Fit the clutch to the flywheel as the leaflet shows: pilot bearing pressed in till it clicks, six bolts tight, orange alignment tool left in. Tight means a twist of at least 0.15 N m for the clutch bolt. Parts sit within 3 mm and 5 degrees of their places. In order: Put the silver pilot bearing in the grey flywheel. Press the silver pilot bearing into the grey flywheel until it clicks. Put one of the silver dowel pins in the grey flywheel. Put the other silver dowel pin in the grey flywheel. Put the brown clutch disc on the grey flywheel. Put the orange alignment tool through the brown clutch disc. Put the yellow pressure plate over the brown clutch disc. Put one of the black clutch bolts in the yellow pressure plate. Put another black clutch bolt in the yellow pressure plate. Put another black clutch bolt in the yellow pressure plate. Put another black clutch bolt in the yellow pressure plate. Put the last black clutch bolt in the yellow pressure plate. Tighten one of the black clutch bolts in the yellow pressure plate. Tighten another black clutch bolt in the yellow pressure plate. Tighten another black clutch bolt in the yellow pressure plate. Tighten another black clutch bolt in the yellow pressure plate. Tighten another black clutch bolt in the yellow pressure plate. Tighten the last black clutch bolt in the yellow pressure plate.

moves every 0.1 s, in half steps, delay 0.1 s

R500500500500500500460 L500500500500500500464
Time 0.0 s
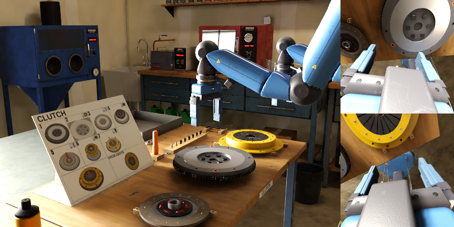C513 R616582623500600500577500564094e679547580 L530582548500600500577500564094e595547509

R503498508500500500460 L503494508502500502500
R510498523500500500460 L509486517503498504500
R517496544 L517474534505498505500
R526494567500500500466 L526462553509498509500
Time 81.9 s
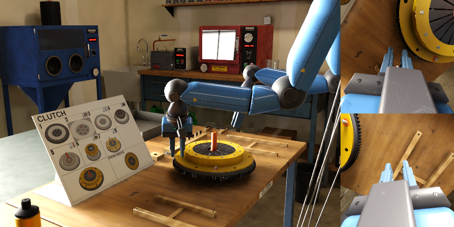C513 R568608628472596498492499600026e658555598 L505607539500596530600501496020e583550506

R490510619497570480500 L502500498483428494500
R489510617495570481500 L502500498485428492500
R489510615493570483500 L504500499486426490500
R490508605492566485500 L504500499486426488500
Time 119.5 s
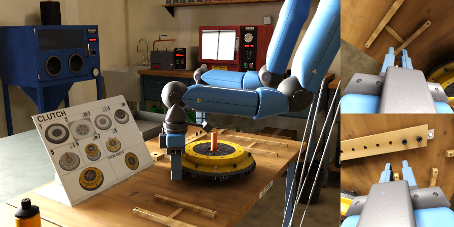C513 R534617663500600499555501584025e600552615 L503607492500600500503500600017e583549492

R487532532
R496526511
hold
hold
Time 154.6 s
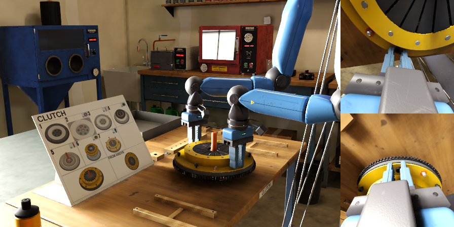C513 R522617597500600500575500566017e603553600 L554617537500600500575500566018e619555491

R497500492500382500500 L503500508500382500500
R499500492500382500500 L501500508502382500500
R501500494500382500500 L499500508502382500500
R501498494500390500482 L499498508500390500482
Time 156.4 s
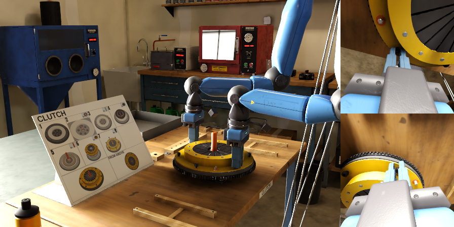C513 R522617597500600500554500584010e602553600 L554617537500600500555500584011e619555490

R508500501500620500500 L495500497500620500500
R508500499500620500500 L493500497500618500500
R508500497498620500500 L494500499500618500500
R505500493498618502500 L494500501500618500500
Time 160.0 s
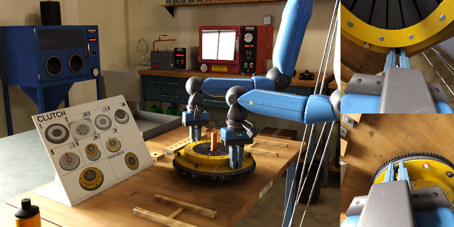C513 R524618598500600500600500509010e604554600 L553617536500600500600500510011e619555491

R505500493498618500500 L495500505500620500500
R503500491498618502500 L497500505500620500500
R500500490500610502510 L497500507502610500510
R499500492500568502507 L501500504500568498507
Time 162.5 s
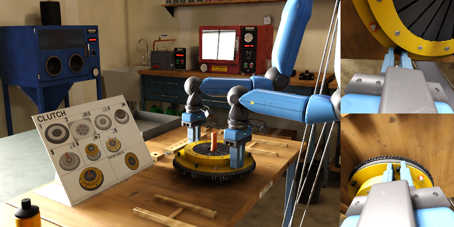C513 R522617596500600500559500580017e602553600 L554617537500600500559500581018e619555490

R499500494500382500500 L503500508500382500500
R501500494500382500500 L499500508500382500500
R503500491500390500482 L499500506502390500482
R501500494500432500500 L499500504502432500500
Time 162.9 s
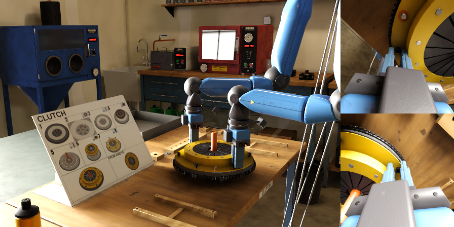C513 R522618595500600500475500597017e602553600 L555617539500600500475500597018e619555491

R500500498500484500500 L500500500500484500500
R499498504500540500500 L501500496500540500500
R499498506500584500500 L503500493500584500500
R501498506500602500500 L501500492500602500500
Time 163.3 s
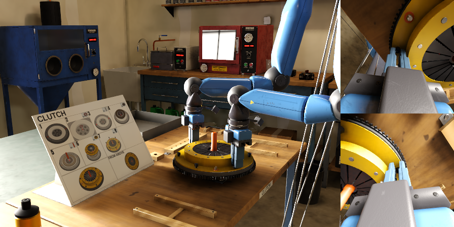C513 R522618595500600500469500595011e602553599 L555617539500600500469500595011e619555491

R501498506500606500500 L501500492500604500500
R503498506500606500500 L499500492498606500500
R505498505500606500500 L497500492498606500500
R505500503500606500500 L497500494500606500500
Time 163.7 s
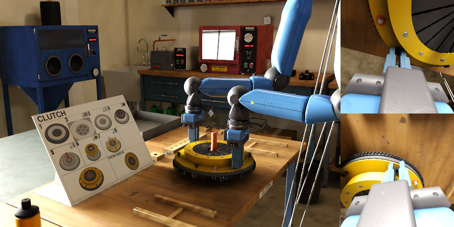C513 R522618597500600500553500584012e602553600 L554617537500600500553500585012e619555490

R504500501500606500500 L495500495500606500500
R506500501500606500500 L493500497500606500500
R504500501500608502500 L494500499500606500500
R504500499500608502500 L494500501500606500500
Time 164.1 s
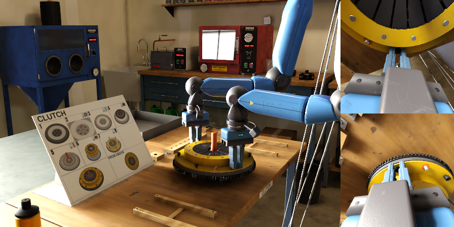C513 R524618597500600500598500521012e603553600 L553618536500600500598500521012e619555491

R504500497500598500500 L494500503500598500500
R502498498498560500500 L498500502500562500500
R500498500500522502500
hold
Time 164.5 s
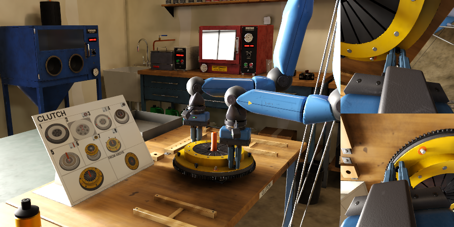C513 R525618597501600500594499466011e604554600 L552618536500600500594500467011e618555491

hold
R500498500500528500500 L500500500500530500500
R502498500500558500500 L498500500500558500500
R502498498500570500500 L498500502500570500500
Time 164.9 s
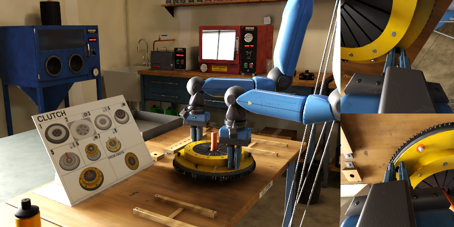C513 R525618597501600500587500451011e604554600 L552618536500600500588500452011e618555491

R502500498500566502500 L498500502500566500500
R500500498500540502500 L500500502500542500500
R500500500500514500500
hold
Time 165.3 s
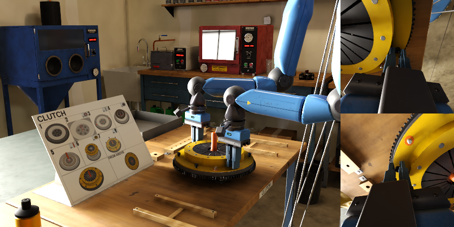C513 R525618597500600500563500423012e605554600 L551617537500600500564500423012e617555492

hold
R500500500500502500510 L502500500500500498510
R500500500500502500505 L502500500500500498506
hold
hold
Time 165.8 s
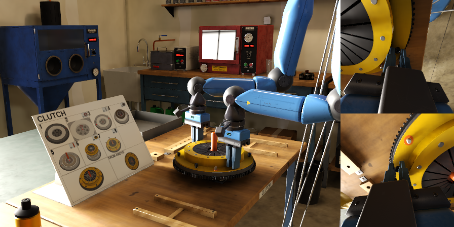C513 R525618597500600500563500422012e605554600 L551618537500600500564500423012e617555492

hold
hold
R502490500 L500490500
R502474500 L500474500
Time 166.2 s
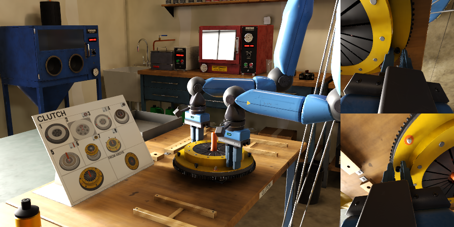C513 R525618597500600500562500422017e605554600 L551618537500600500564500423018e617555492

R502460502500490500500 L500460498500492500500
R505452503500472500500 L495452497500478500500
R511460504500446500500 L489460496500452500500
R517480507500416500500 L483478493500420500500
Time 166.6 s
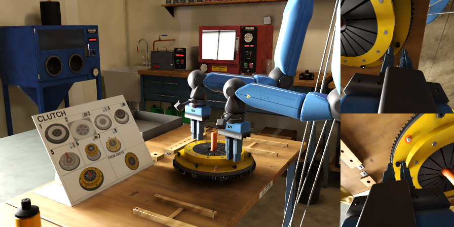C513 R526610597500600500570500428017e606554600 L551610536500600500570500428018e617555492

R522492511500394500500 L478490491500400500500
R524496511500388500500 L476496489500392500500
R524496511500386500500 L476498489498390500500
R524498511500386500500 L478496489500390500500
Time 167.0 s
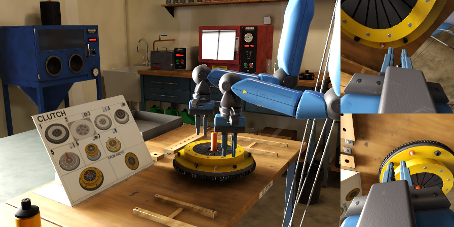C513 R530607599500600500600500493017e610554600 L546607535500600500600500490018e615555494

R522498509500386500500 L478496489500390500500
R521496507500386500500 L476498491500388498500
R523498507502386500500 L477498493500390500500
R523498505502388500500 L477498495500390500500
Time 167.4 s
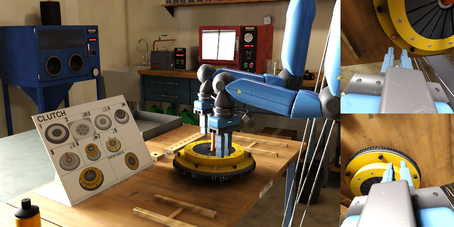C513 R535606601500600500569501572017e615555601 L541606533500600500573500568018e611555495

R525500502500388500500 L477498497500390500500
R522500501500386500500 L478498499500390500500
R524500496500386500500 L478500501500390500500
R521500495500386500500 L478500503500388500500
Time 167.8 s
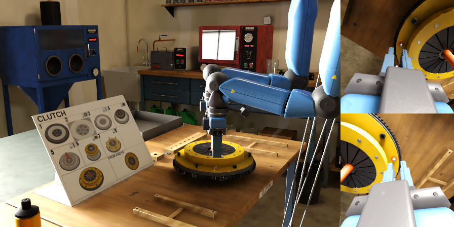C513 R540606601500600500502500600017e620555600 L537606532500600500509500600018e607554497

R523502494502386500500 L477500506500390500500
R523502492502386500500 L477502508500390500500
R521502491500388500500 L477502510500390500500
R523502488500386498500 L477502510500388500500
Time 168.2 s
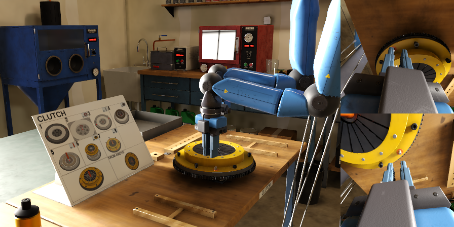C513 R545606600500600500425499566017e625555601 L532606533500600500432500573018e603554499

R522502487500386500500 L477502512500390500500
R522502487500386500500 L477502512500390502500
R523504488500388500500 L477502512500390502500
R521504489500390500500 L479502511500392500500
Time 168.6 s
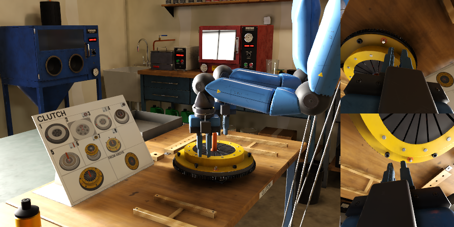C513 R550607597500600500403500475017e630554601 L526607536500600500401500488018e598553501

R519510489500408500500 L483508511500412500500
R513518492500438500500 L487518508500440500500
R508518497500466500500 L494518503500468500500
L498508500500488500500
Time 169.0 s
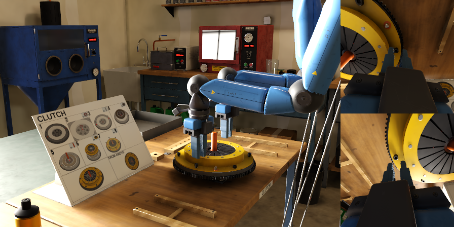C513 R554609595500600500440500420017e634554602 L522609538500600500429500430018e594552503

hold
R500500500
hold
R500506500 L500506502
R502516500 L501516504
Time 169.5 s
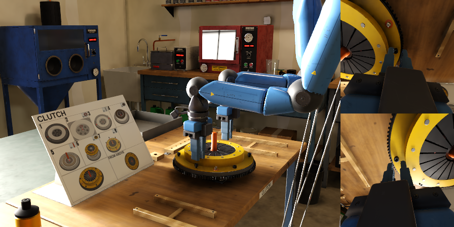C513 R554611594500600500444500417017e634554602 L522610538500600500433500426018e594551504

R502526500 L501524504
R500528500 L500528502
R500520500500500500483 L500522502500500502482
R500508500
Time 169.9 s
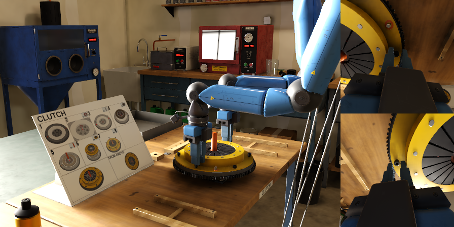C513 R554616594500600500444500417017e634554602 L522615539500600500432500426018e593551504

hold
L502500500
hold
hold
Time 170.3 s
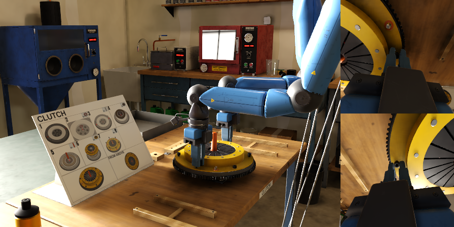C513 R554617595500600500444500417012e634554602 L522616539499600500432500426012e594551504

R502500500500526500500 L500500498500528498500
R505500503498574500500 L497500496500574500500
R507500503498606500500 L493500497500606500500
R507500503500616500500 L493500497500616500500
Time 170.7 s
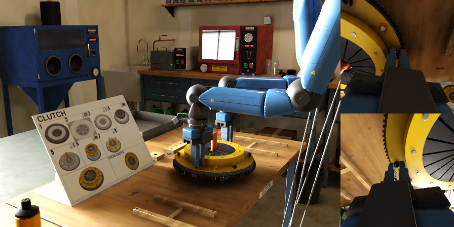C513 R555617595500600500425500434012e634554602 L522616539500600500416500446011e593551504

R508500501500618500500 L492500499500618500500
R508500499500618500500 L492500501500618500500
R508500497500618498500 L492500503500616500500
R508500497500618498500 L492500503500616500500
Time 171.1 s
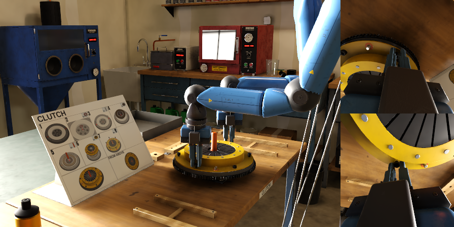C513 R556617595499600500401499517012e636553602 L520616539500600500405500532011e592551504

R507500495500618500500 L493500505500618500500
R505500493500618500500 L495500507500618500500
R505500491498618500500 L497500507500618502500
R503500491498618500500 L497500509500618502500
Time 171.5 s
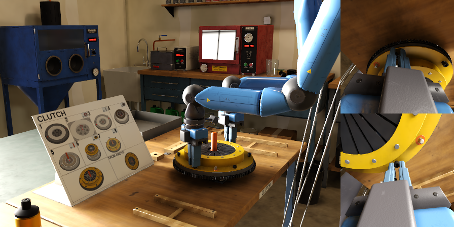C513 R558617594500600501452499588012e637553602 L519616540500600500465500594011e590550505

R501500492498618498500 L499500508500618500500
R498500490500618498500 L501500508500618500500
R499500492500592500510 L501500506500590500510
R499498496498544500505 L501500504500542500507
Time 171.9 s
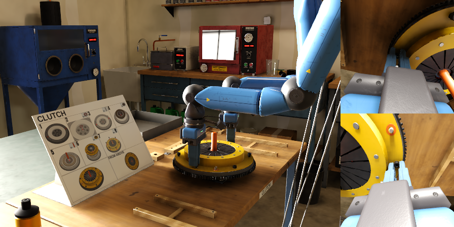C513 R558617593500600500538499592012e637553603 L519617541500600500551500586011e590550506

R500498500498484500500 L498500500500484500500
R503498504500426500500 L497500496500428500500
R501500508500392500500 L497500494500392500500
R501500506500382500500 L499498492500382502500
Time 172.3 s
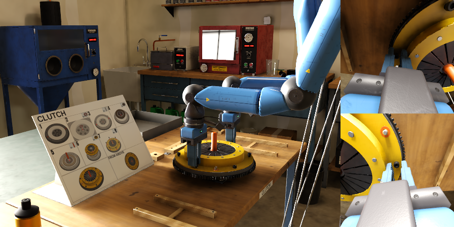C513 R558617593500600500533500594017e637553603 L519617541500600500546500589017e590550506

R499498506500382500500 L499498492500382502500
R497498509500382500500 L503500491502382500500
R495500507500382500500 L505500493502382500500
R495500505500382500500 L505500493500382500500
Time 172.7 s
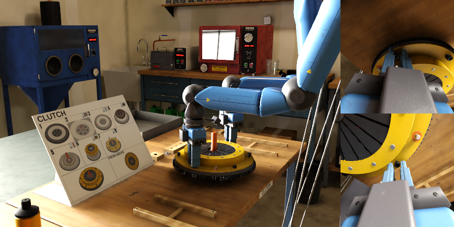C513 R558617594500600500447500585017e637553602 L519616540500600500460500592018e591550505

R492500503500382500500 L505500495500382500500
R492500503500382500500 L508500497500382500500
R492500501500382500500 L508500499500382500500
R494500499500382500500 L508500501500382500500
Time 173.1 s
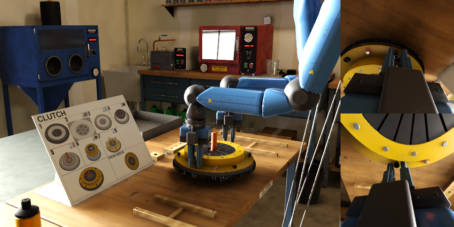C513 R556617595500600500403500522017e636553602 L520617539500600500407500536018e592551504

R493500497500382502500 L509500503500382500500
R493498495500380502500 L509498503500382500500
R495498495500408500483 L507498503500410500482
R498500498500458500500 L503500504500458500500
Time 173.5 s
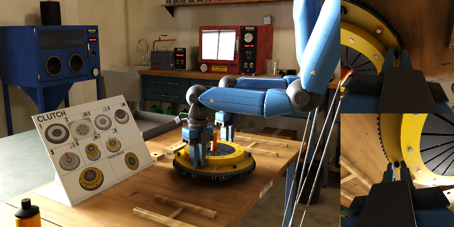C513 R555617595500600500430500429017e634554602 L522617539500600500420500440018e593551504

R502500502500516500500 L498500500500516500500
R505500505500574500500 L496500499500572500500
R507500505500606500500 L493500497500606500500
R507500503500616500500 L491500497500616500500
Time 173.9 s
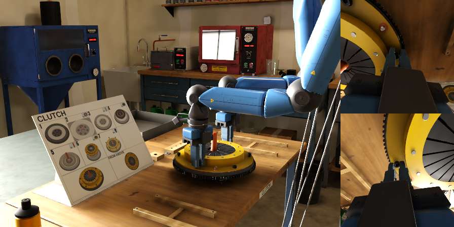C513 R555617595500600500425500434012e634554602 L522617539500600500416500446012e593551504

R506500501500618500500 L492500499500618500500
R508500501500618500500 L492500501500618500500
R508500499500618500500 L492500503500618500500
R508500497500618498500 L492500503500618500500
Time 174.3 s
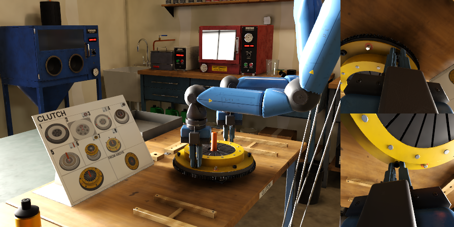C513 R556617595500600500401500517012e636553602 L520617539500600500405500531011e592551504

R507500495500618498500 L493500505500618500500
R505500493500618500500 L495500507500616500500
R505500493500618500500 L497500507500616500500
R503500491500618500500 L497500509500618500500
